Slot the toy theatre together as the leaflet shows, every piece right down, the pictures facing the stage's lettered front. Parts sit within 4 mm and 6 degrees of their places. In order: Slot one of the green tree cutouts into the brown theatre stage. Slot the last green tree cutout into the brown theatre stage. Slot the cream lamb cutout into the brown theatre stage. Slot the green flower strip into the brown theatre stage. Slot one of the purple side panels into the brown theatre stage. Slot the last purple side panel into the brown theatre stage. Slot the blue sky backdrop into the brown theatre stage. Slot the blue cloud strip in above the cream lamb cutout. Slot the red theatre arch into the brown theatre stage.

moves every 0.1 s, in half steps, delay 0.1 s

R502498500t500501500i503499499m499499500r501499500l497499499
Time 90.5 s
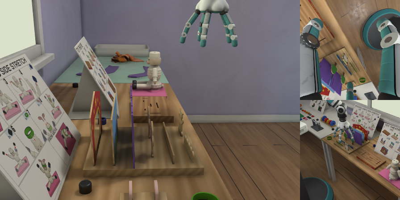C518 R551525501500600500521500402158t500410647i585472647m553573647r447573647l415472647e606397446

Rt500504500i514496492m496495501r504495501l486496492
Rt500527507i515495491m489484505r511484505l485495491
Rt500531507i515495491m489484505r511484505l485495491
Rt500531505i514495490m489484504r511484504l486495490
Rt500531501i513496490m488484502r512484502l487496490
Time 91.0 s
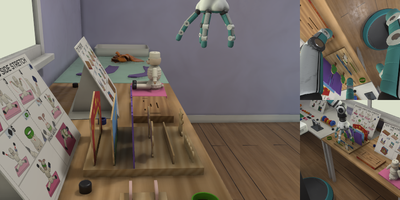C518 R551525501500600500521500402118t500440654i603466637m542557651r458557651l397466637e606397446

Rt500531498m488484501r512484501
Rt500527496m488484500r512484500
Rt500518495m488484498r512484498
Rt500512494m489484497r511484497
Rm489485497r511485497
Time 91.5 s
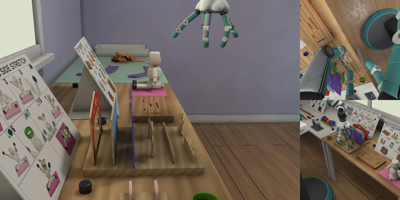C518 R551525501500600500521500402055t500476649i612464629m524533651r476533651l388464629e606397446

Rt500503498m491487497r509487497
Rm491489497r509489497
Rm493491497r507491497
hold
Rm498497499r502497499
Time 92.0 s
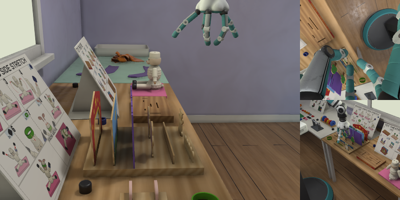C518 R551525501500600500521500402027t500479647i612464629m513518647r487518647l388464629e606397446

R502498498
hold
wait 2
B499498500
B498492500
B497484500
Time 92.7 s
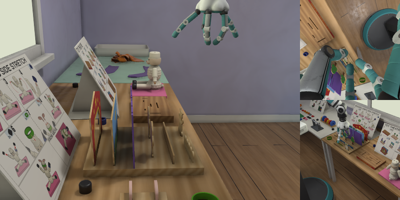C518 R551525501500600500521500402025t500479647i612464629m512517647r488517647l388464629e606397447

R503500504 B495476500
B492468501
B491462501
B490457500
B489452500
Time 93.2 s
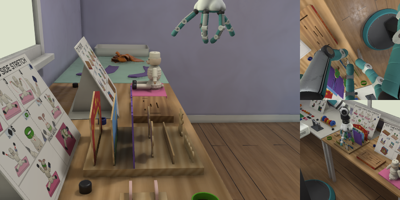C518 R552525517500600500521500402025t500479647i612464629m512517647r488517647l388464629e607397465

B488448501
B487446501
B487445501
B487445501
B488447501
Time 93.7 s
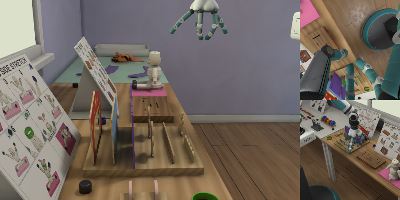C518 R552525547500600500521500402025t500479647i612464629m512517647r488517647l388464629e607397495

B488449500
B489453500
B490457501
B491463501
B493469500
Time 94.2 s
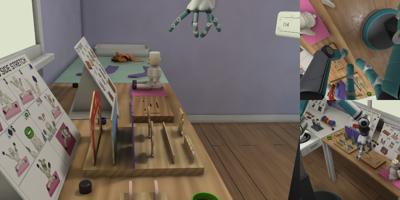C518 R552525574500600500522500402025t500479647i612464629m512517647r488517647l388464629e607397520

B495477500
B496485500
B498493500
hold
hold
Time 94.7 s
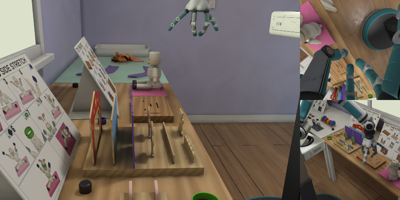C518 R552525583500600500522500402025t500479647i612464629m512517647r488517647l388464629e607397528

hold
hold
hold
hold
hold
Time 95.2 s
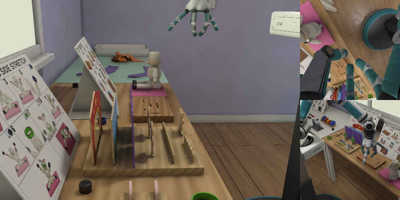C518 R552525583500600500522500402025t500479647i612464629m512517647r488517647l388464629e607397528

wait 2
Re504504497
Re507510495
R502496500e509514492
Re510514490
Re510518490
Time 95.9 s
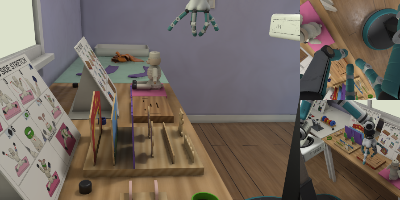C518 R552525583500600500522500402025t500479647i612464629m512517647r488517647l388464629e609399526

Re512522488
Re512524488
Re514526487
Re513530485
Re515532485
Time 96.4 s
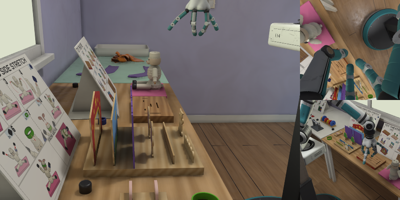C518 R552525583500600500522500402025t500479647i612464629m512517647r488517647l388464629e612406523

Re513532485
Re514532487
Re514534487
Re512536488
Re512536488
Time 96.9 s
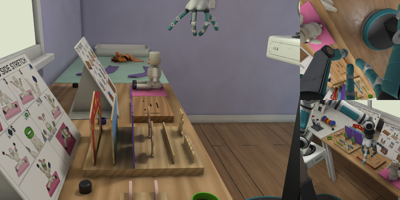C518 R552525583500600500522500402025t500479647i612464629m512517647r488517647l388464629e616415519

Re512536488
Re512536490
Re510536490
Re510536490
Re508538490
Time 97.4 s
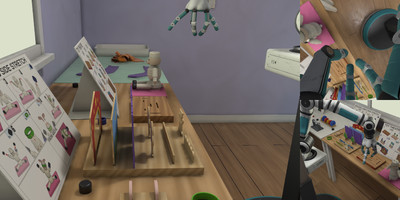C518 R552525583500600500522500402025t500479647i612464629m512517647r488517647l388464629e619425516

Re509536492
Re507530493
Re505524495
Re504518497
R500502500e502514498
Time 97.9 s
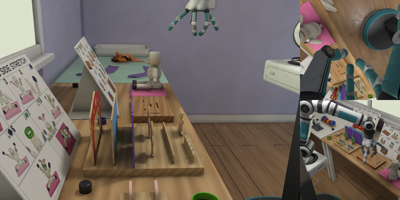C518 R552525583500600500522500402025t500479647i612464629m512517647r488517647l388464629e621433514

Re502512498
hold
hold
hold
hold
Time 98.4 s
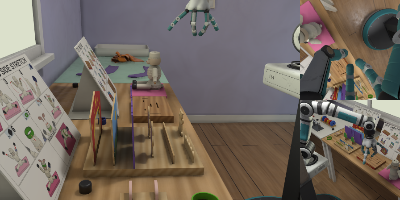C518 R552525583500600500522500402025t500479647i612464629m512517647r488517647l388464629e621434514

R490504471500502500500
R479506443500508500500
R471508422498518500500
R467510413496528503500
R465510411496534503500
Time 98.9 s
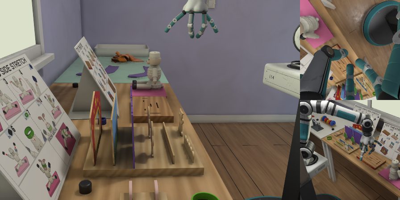C518 R546527567499600499509499400025t500479647i612464629m512517647r488517647l388464629e623433509

R465510413496538503500
R467510415496538503500
R467510415496536503500
R467510415496536503500
R466510415496538503500
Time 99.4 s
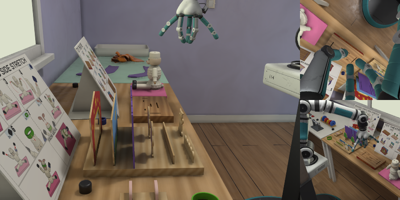C518 R536530543497600498474497403025t500479647i612464629m512517647r488517647l388464629e625433504

R466512415496538503500
R468510417496536503500
R468510417496536503500
R468510417494538503500
R467510415494538503500
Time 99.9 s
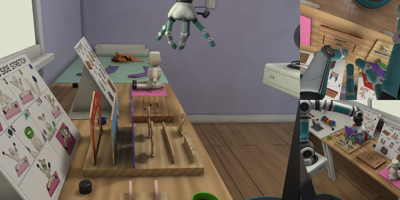C518 R527533520494600497442494419025t500479647i612464629m512517647r488517647l388464629e623433501

R466510415496536503500
R466510417496536503500
R468510417496536503500
R468510417494538503500
R468514417494538503500
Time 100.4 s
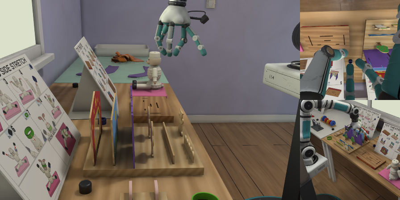C518 R517536497491600497418491444025t500479647i612464629m512517647r488517647l388464629e617434498

R466516419496536503500
R468518418496536503500
R468520418497538505500
R468522418497536505500
R468528417494534503500
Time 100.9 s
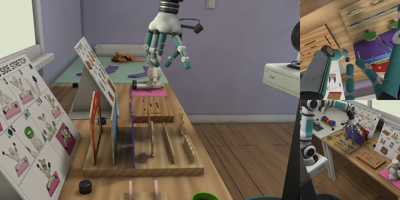C518 R508542474488599499404488475025t500479647i612464629m512517647r488517647l388464629e607437492

R469534420494532503500
R476538435496522503500
R483538454498510502500
R492522477
R499506496
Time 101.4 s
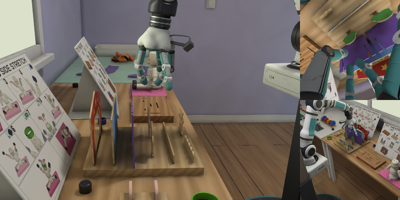C518 R502551458486599499401486492025t500479647i612464629m512517647r488517647l388464629e597442485

R503498504498500500500
hold
R500502502
R500524500
R500548498500502500500
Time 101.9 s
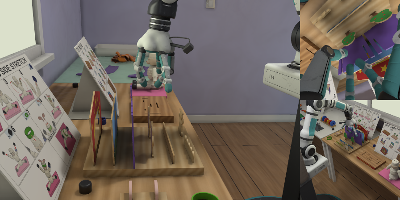C518 R502554458486599499401486492025t500479647i612464629m512517647r488517647l388464629e596443485

R501562496
R501566496
R502558498
R502548502
R505534503
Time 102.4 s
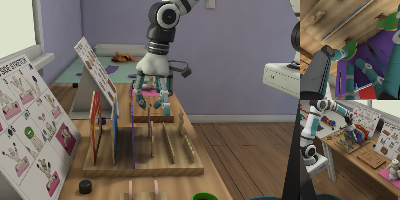C518 R502570457486599499401486493025t500479647i612464629m512517647r488517647l388464629e589448482

R509522502
R507510503
hold
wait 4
R501498504
hold
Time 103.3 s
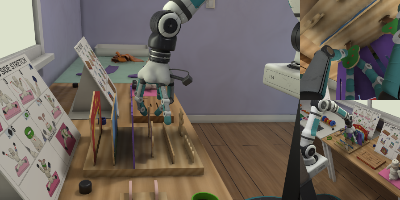C518 R502573457486599499401486493025t500479647i612464629m512517647r488517647l388464629e588448482

hold
hold
Rt500517496m494492498r506492498
Rm494491497r506491497
Rt500517495m493491497r507491497
Rt500511495m493490495r507490495
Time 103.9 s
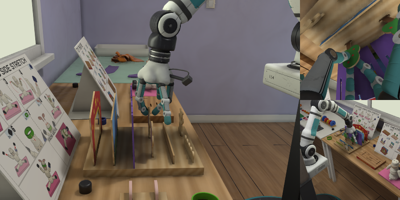C518 R502573457486599499401486493006t500493644i612464629m508511645r492511645l388464629e588448482

Rt500516492m493490495r507490495
Rt500519489m493489494r507489494
Rt500520489
Rt500522485
Rt500524481
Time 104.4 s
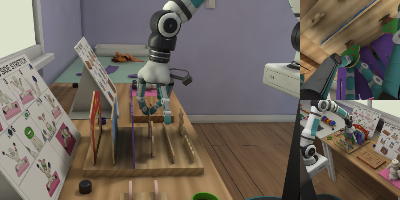C518 R502573457486599499401486493003t500497645i612464629m507511647r493511647l388464629e588448482

Rm494487492r506487492
hold
hold
R505492503
R509484502
R509464502
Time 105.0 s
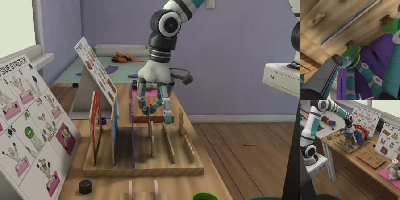C518 R503572457486599499401486493004t500499644i612464629m507512647r494513647l388464629e589448482

R504452501
R502464502
R500486502
hold
hold
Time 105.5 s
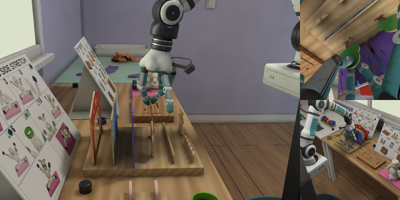C518 R503565457486599499401486493004t500499644i612464629m507513647r494513647l388464629e592445483

R500478522
R498458545
R497454572498500502500
R497462590499500504500
R497468602501500504500
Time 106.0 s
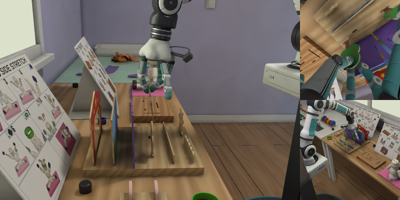C518 R503557471484599498401484493004t500499644i612464629m507513647r494513647l388464629e597442490

R495472605501500504500
R495482605499500506500
R496488607499500506500
R496492607501500506500
R494496607
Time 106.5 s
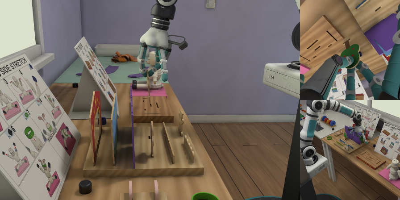C518 R501553500480598497402479493004t500499644i612464629m507513647r494513647l388464629e601439499

R494502607501500504500
R495506605499502506500
R495512603501502506500
R495518601501500506500
R495522591501500506500
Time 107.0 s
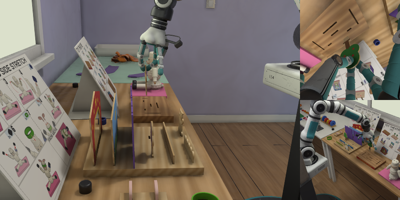C518 R499555528475597497403475494004t500499644i612464629m507513647r494513647l388464629e598441508

R497524580501500504500
R498524564
R499526549500500502500
R500524531
R501520518
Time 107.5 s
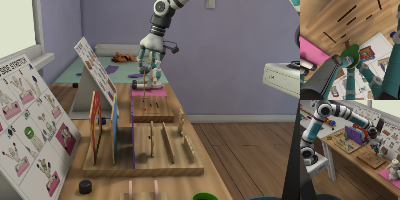C518 R497563544473596497404473493004t500499644i612464629m507513647r494513647l388464629e593445515

R501512508
hold
hold
hold
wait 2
R504498497
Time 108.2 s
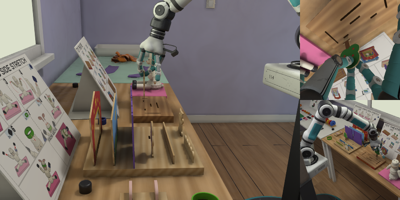C518 R497564545473596497404473493004t500499644i612464629m507513647r494513647l388464629e592446516

hold
R502498498
hold
hold
R502506502500502502500
R500514502501502504500
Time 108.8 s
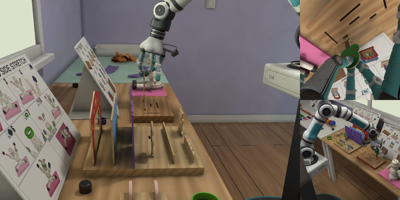C518 R497564544473596497404473493004t500499644i612464629m507513647r494513647l388464629e592446516

R500514502
R502508500
R502506500
R502506500
R502508500
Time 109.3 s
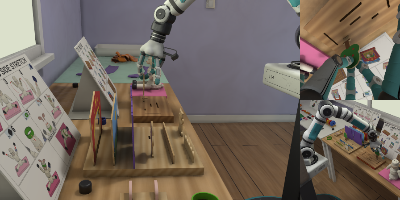C518 R497568545471596498404471494004t500499644i612464629m507513647r494513647l388464629e591447516

R502508500
R502504500
hold
hold
R502508500
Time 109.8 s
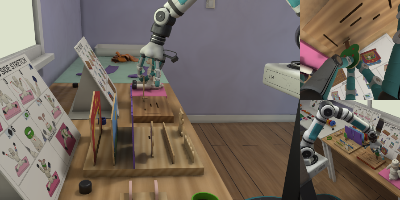C518 R497569545471596498404471494004t500499644i612464629m507513647r494513647l388464629e591447516

R502516500
R502516500
R502510500
hold
hold
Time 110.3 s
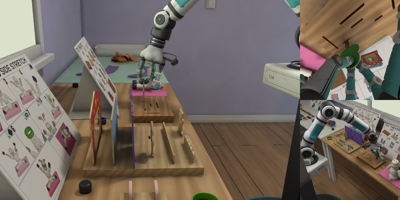C518 R497573545471596498404471494004t500500643i612464629m506513647r494514647l388464629e589449517

Rt500507493m503504500r497504500
Rt500489500m505506500r495506500
Rt500489500m505506500r495506500
Rt500488501m506505500r494505500
Rt500486503m502500500r498500500
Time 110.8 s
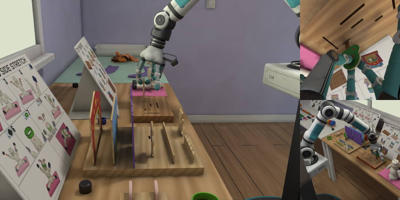C518 R497573545471596498404471494020t500491642i612464629m511520647r489520647l388464629e589449517

Rt500490504m500497500r500497500
hold
Rt500497502m499497499
Rt500499501r500498499
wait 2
R502472498m501500500
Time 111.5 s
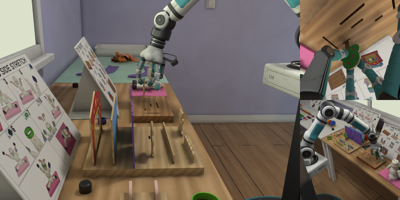C518 R497573545471596498404471494023t500480646i612464629m511516646r489516647l388464629e589449517

R502444489
R504436458
R506446426500500498500
R507458407499500496500
R506468401499500496500
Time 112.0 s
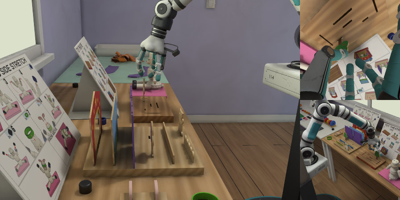C518 R498560533472596498404472494024t500480646i612464629m512516647r488516646l388464629e597442509

R507476397499500496500
R507478397501498496500
R509484397501498496500
R507488397499500496500
R507492397499500494500
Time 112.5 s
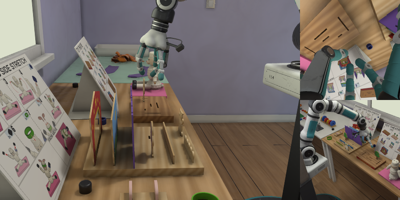C518 R500555505476597499403476494024t500480646i612464629m512516647r488516646l388464629e601439499

R507492395
R507494395499500496500
R507494397499500496500
R507496397499498496500
R505496397497498496500
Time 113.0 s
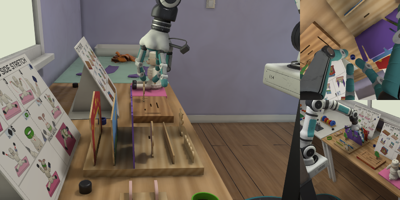C518 R501553476480598499402480494024t500480646i612464629m512516647r488516646l388464629e600440490

R505500397499500494500
R507506397
R507512397499500496500
R507514399497498496500
R506518401499498496500
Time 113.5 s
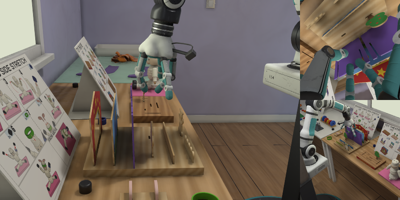C518 R503555447484599499402484494024t500480646i612464629m512516647r488516646l388464629e595444480

R504524406499500496500
R504532426
R505532450
R504520477
hold
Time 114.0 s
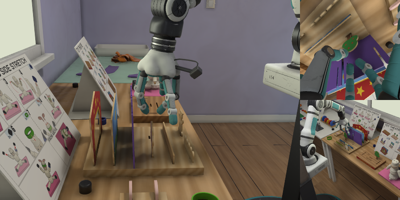C518 R504563427486599500401486493024t500480646i612464629m512516647r488516646l388464629e590451471

hold
hold
hold
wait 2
R501496504
hold
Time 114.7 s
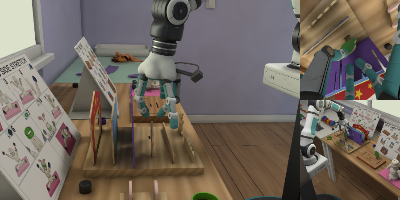C518 R504563427486599499401486493024t500480646i612464629m512516647r488516646l388464629e590450471

R501498504
hold
hold
R500524502
R502546502
R507548503
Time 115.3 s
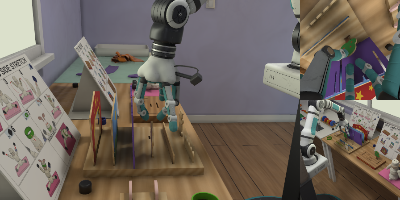C518 R503569427486599499401486493024t500480646i612464629m512516647r488516646l388464629e588452470

R509532502
R507516503
hold
hold
hold
Rt500517496m493491497r507491497
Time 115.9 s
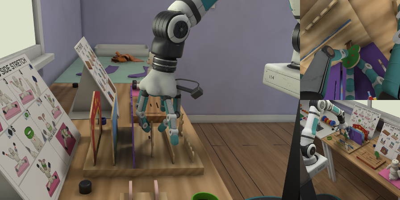C518 R504573427486599499401486493024t500480646i612464629m512516647r488516646l388464629e587453469

hold
Rt500517495m493491497r507491497
Rt500511495m493490495r507490495
Rt500517491m493490495r507489494
Rt500521488m493490494
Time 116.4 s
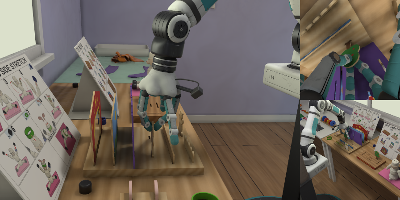C518 R504573427486599499401486493003t500494645i612464629m507510646r494509646l388464629e587453469

Rt500522486
Rm493488493r507488492
Rt500519486m493487492r507487491
Rr507486491
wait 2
R504492501
R509484502
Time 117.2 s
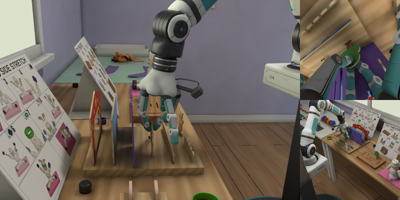C518 R505573427486599499401486493003t500497645i612464629m507511647r494511646l388464629e587453469

R507464503
R503450504
R500464502
R500486502
hold
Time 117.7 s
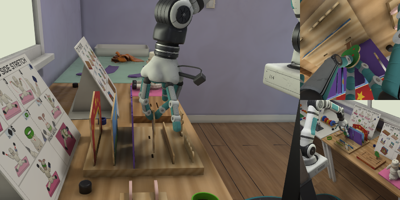C518 R505565427486599499401486493003t500497645i612464629m507511647r494511646l388464629e590450471

hold
R500478522
R499458547
R498452576
R496460594
